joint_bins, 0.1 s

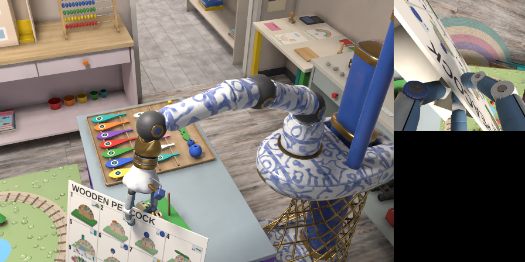R joints -25 52 -22 45 31 66 25, 719 243 290, 30 27 -91, 92 -34 20, 0, tips 0 -7 146, 9 5 147, -6 2 146. Torso joints 548. Base. Camera 836 960 1140, -29 -73 -62, -94 35 2

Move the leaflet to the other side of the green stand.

127 132 124 122 127 129 142 22 128 128 128 128 128 128 128 128 128 128 128 128 128
